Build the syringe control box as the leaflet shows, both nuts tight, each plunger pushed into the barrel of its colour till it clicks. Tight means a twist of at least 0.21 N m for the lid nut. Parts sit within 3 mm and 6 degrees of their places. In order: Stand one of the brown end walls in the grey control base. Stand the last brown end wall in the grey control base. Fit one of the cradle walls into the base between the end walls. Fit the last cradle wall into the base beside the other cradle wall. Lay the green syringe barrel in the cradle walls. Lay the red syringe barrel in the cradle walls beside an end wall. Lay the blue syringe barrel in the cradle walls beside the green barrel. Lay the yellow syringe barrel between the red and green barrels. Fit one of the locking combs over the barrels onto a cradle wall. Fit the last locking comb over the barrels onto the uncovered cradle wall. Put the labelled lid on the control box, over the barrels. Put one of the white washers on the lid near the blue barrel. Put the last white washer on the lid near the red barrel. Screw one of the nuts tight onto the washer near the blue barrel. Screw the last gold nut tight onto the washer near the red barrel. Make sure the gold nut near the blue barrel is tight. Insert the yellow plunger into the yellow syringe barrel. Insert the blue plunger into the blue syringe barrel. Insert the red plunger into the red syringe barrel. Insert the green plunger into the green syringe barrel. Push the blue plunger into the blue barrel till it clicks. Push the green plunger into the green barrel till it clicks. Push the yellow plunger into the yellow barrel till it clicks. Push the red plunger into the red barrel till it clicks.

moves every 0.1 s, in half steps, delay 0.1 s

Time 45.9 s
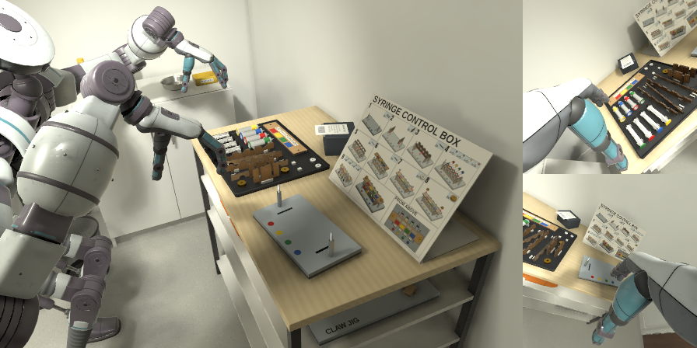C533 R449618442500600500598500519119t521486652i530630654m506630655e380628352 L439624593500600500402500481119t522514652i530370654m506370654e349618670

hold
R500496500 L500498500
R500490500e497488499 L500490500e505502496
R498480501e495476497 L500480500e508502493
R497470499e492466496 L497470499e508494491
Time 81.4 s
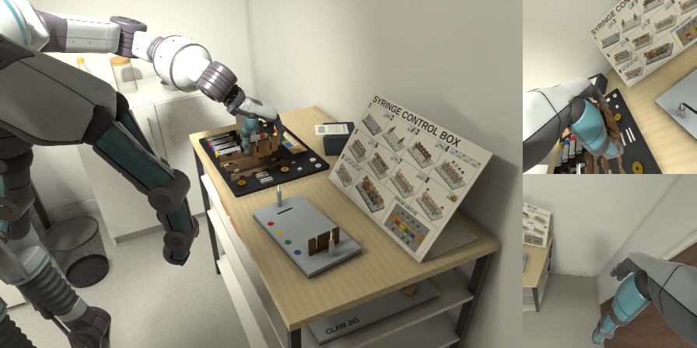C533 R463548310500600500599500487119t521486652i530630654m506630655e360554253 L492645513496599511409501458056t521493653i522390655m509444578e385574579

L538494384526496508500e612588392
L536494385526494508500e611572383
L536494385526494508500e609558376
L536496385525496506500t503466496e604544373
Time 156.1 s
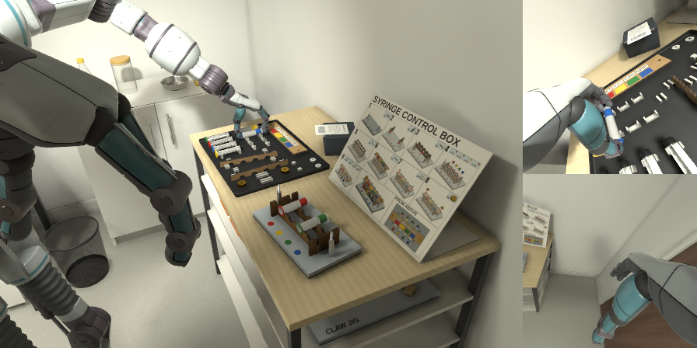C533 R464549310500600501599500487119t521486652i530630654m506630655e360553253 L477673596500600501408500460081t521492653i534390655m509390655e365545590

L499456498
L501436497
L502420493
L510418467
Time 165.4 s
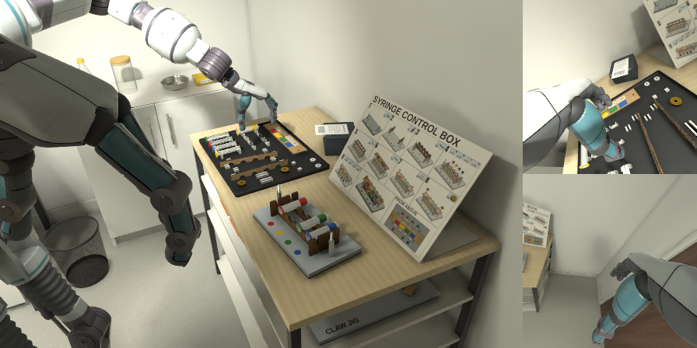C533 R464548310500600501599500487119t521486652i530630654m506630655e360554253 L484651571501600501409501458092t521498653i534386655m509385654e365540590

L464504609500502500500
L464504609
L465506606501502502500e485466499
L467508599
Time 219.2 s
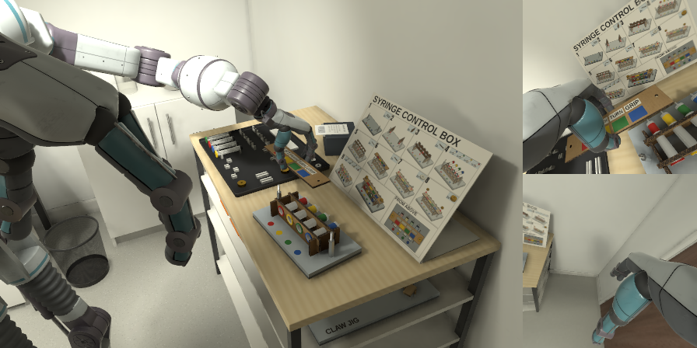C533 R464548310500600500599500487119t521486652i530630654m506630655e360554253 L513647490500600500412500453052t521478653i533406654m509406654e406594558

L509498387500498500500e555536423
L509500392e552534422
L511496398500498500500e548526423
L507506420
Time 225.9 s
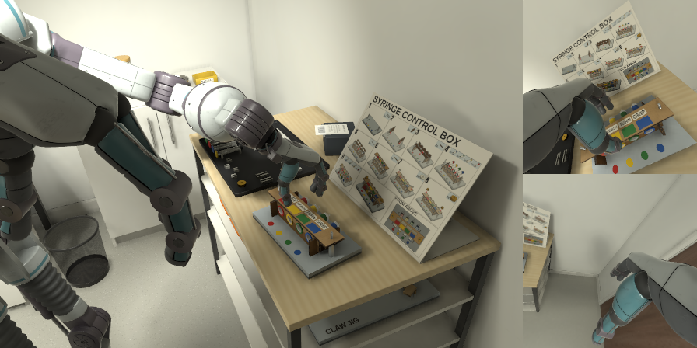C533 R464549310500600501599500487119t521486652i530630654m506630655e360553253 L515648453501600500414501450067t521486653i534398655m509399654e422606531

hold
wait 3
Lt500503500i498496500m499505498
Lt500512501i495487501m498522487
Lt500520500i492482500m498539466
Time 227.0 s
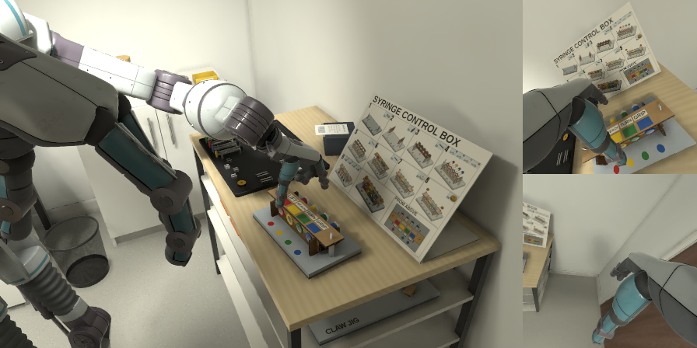C533 R464548310500600501599500487119t521486652i530630654m506630655e360553253 L515647453500600500414500450081t521510653i523372654m508444604e423605532

Li499498499m500501495
hold
L501500502t500493502i500501501
L502502514t500490502i500505502m500500499
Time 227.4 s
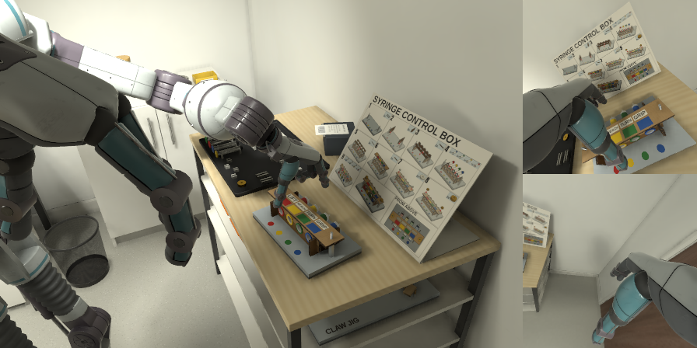C533 R464548310500600501599500487119t521486652i530630654m506630655e360553253 L515647453500600500414500450085t521514652i522371653m508445594e423605532

L506504532t500487501i500508502
L512506557t500488500i500510501
L515506579t500491499i500510500
L518508599i500510500e469474561
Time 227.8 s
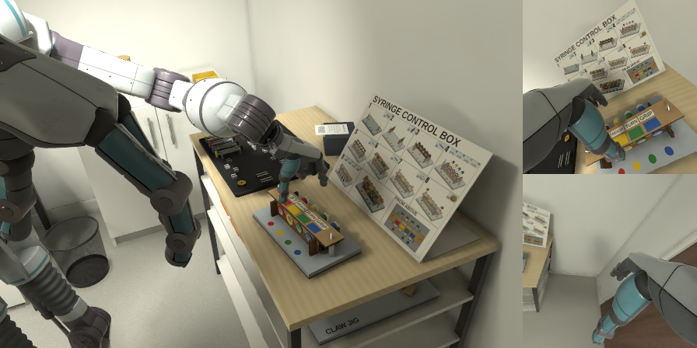C533 R464548310500600501599500487119t521486652i530630654m506630655e360553253 L516648459500600501414500450067t521500654i522379655m508445593e420604535

L521512609t500496500i500510500e466470564
L523510615500498500500t500496500i500505500e465470560
L523510615t500498500i499500500e464472556
L520510613t500494500i500503500m500500499e464472552
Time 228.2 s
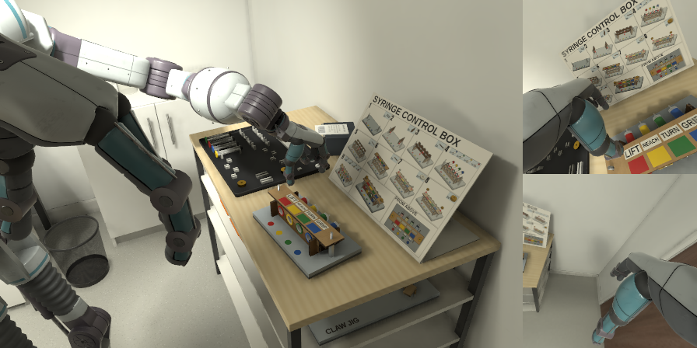C533 R464548310500600501599500487119t521486652i530630654m506630655e360553253 L521650481500600501414500449055t521493653i522391655m508445593e414599548

L520512613t500499500i500502500m500501500e465472547
L523510615t500497500i500503500m500500499e468472544
L523510615499498498500t500501500m500500501e471472539
L520514613e473476534
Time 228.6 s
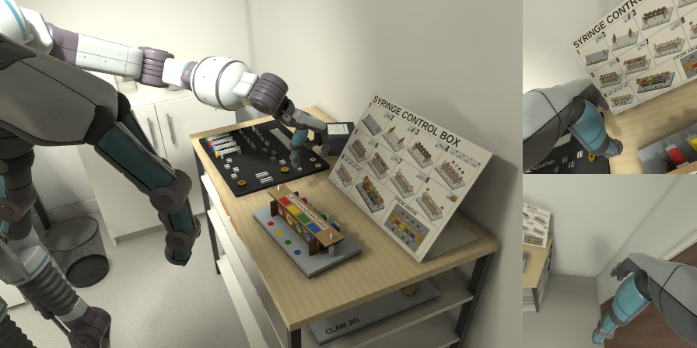C533 R464548310500600501599500487119t521486652i530630654m506630655e359553253 L525652505500600501414500449050t521490653i521393655m508446593e407593558

L522508613e476476529
L520512611502498499500e481480525
L520516605e485484520
L515530579
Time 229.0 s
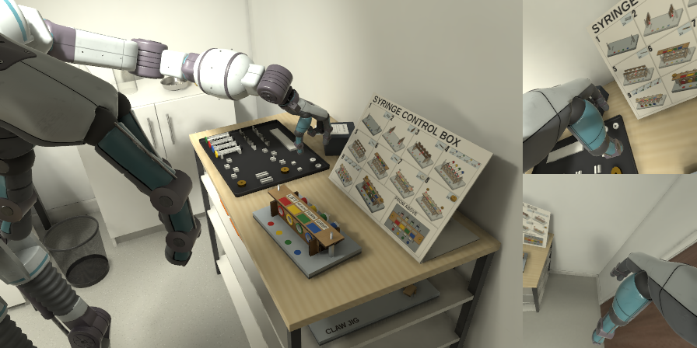C533 R464548310500600501599500487119t521486652i530630654m506630655e360553253 L530655529500600501415500448051t521491653i521393655m508446593e402588564

L510538549
L503538522
L502526506
L501514497
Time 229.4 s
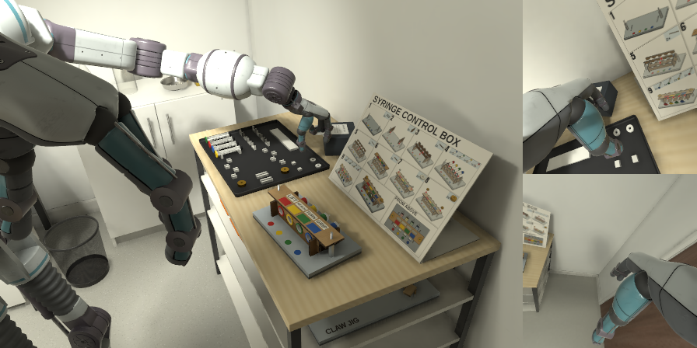C533 R464549310500600500599500487119t521486652i530630654m506630655e360554253 L532662542500600501415500448051t521491653i521393655m508446593e401588565

L499510498
hold
hold
hold
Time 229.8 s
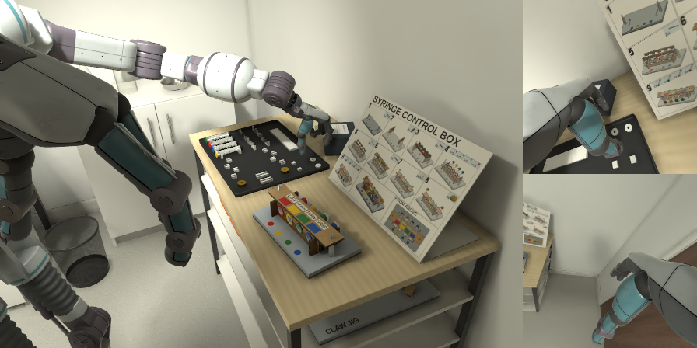C533 R464548310500600501599500487119t521486652i530630654m506630655e360554253 L532664541500600501415501448051t521491653i521393655m508446593e401589564

L498500501500504500500
L498500501501510502500
L496500501501518504500
L496498501503522503500
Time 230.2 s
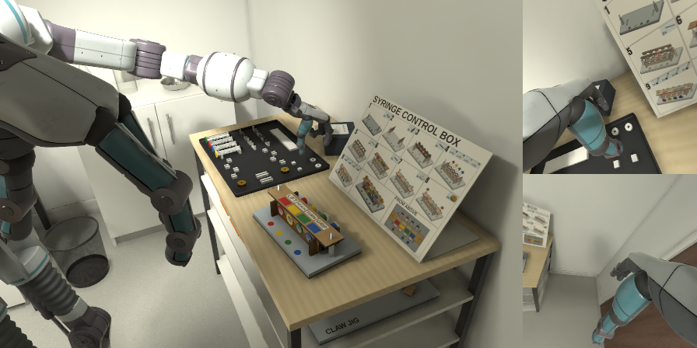C533 R464548310500600501599500487119t521486652i530630654m506630655e360554253 L532664541499600502412500452051t521491653i521393655m508446593e401589565

L496498501501524504500
L496498499501524504500
L496498501501524504500
L496498501501524504500
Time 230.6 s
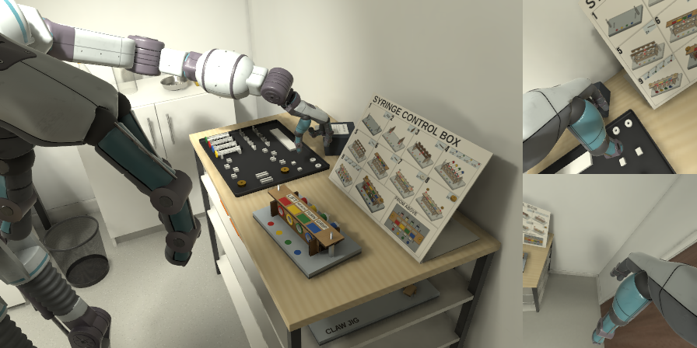C533 R464548310500600501599500487119t521486652i530630654m506630655e360554253 L531663542497600504405498468051t521491653i521393655m508446593e400587566

L496498501501524504500
L496498499499524504500
L496498501499524504500
L497498503499524504500
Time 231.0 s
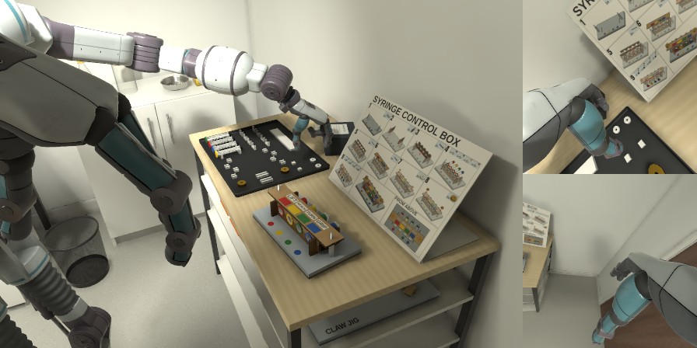C533 R464548310500600501599500487119t521486652i530630654m506630655e360554253 L530663542495600505401495485051t521491653i521393655m508446593e399584568

L496500501502524506500
L496500501502522506500
L496498499499524504500
L496498501499524504500
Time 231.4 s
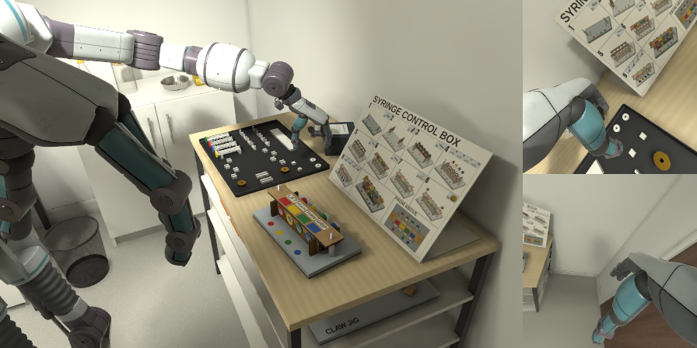C533 R464548310500600500599500487119t521486652i530630654m506630655e360554253 L529663542492599508400492502051t521491653i521393655m508446593e399583568

L496498501500524506500
L496498501500524506500e508490499
L496498501500524506500
L496500501500522506500
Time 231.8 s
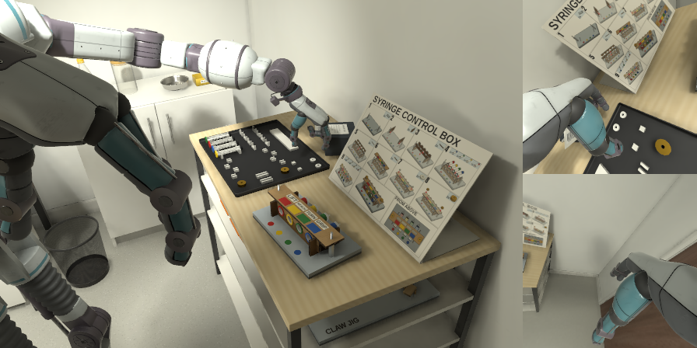C533 R464548310500600500599500487119t521486652i530630654m506630655e360554253 L528662542490599510403488520051t521491653i521393655m508446593e400581569

L496500499498522507500
L496498501498524507500
L496498501498524507500
L496498501500524506500
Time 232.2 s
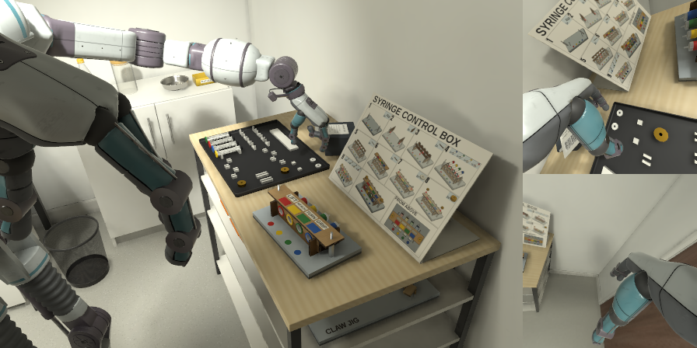C533 R464548310500600500599500487119t521486652i530630654m506630655e360554253 L527662543487599511408484537051t521491653i521393655m508446593e402581568

L496498501500522506500
L496500501498522507500
L496510501498522507500
L496524501499518504500
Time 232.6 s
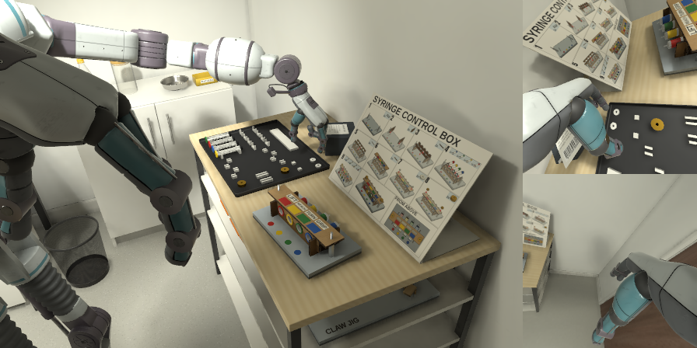C533 R464548310500600500599500487119t521486652i530630654m506630655e360554253 L526662543484598513417480552051t521491653i521393655m508446593e405582566

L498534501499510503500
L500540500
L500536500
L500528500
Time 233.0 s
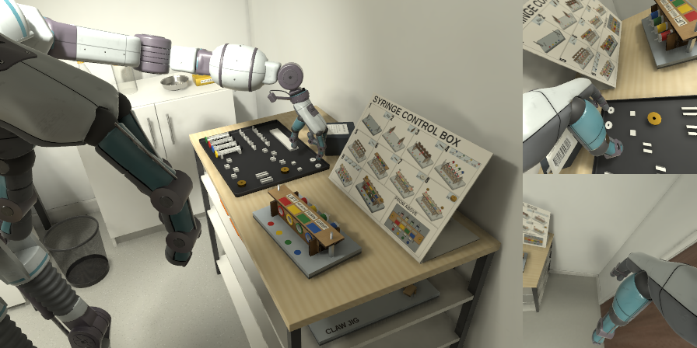C533 R464548310500600500599500487119t521486652i530630654m506630655e360554253 L526670543483598513421479557051t521491653i521393655m508446593e407585563

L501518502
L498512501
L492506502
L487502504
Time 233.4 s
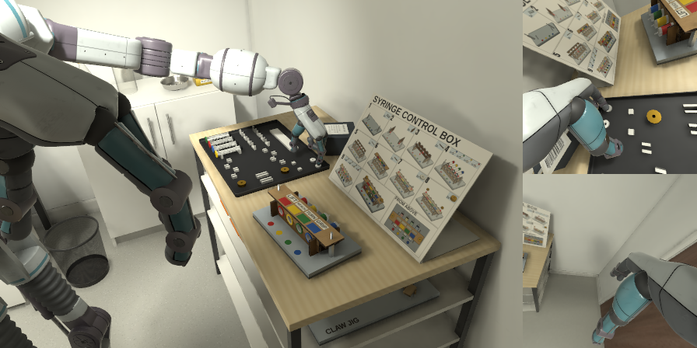C533 R464548310500600501599500487119t521486652i530630654m506630655e360554253 L525673543484598513421479557051t521491653i521393655m508446593e407587561

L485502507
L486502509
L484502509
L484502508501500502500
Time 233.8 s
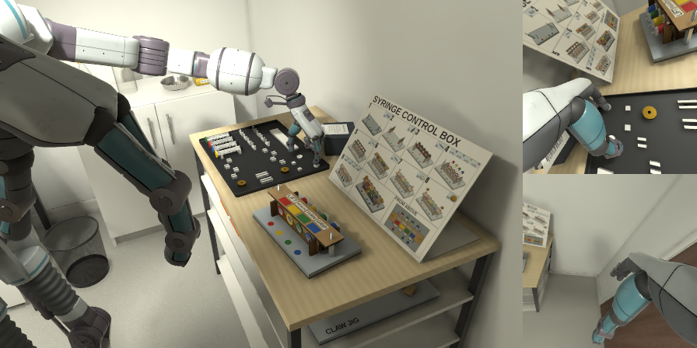C533 R464548310500600501599500487119t521486652i530630654m506630655e360554253 L522673544484598513420480557051t521491653i521392655m508446593e405586563

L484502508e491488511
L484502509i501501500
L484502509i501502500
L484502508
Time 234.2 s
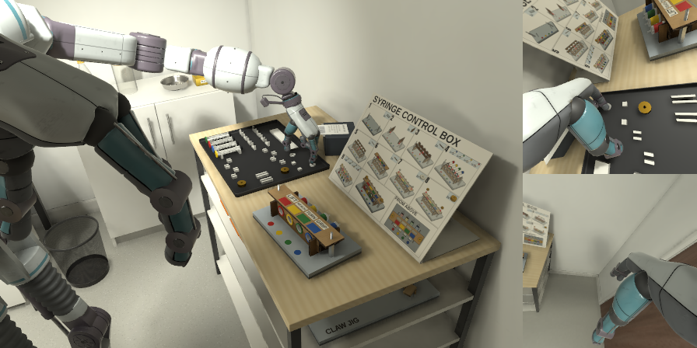C533 R464548310500600501599500487119t521486652i530630654m506630655e360554253 L519673546484598513421479557051t521491653i521392655m508446593e402584566

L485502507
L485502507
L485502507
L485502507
